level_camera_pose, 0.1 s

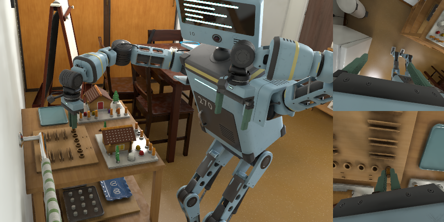R -344 695 1236, 0 100 0, -67 0 74, 11. L 242 451 921, 0 100 0, -55 0 84, 110. Base. Camera 740, 4 43 90, 100 -8 0
R414674559500600500433500574011 L561613480500600500445500584110 B500500500

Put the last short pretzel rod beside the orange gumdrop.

R414672559500600500433500574010
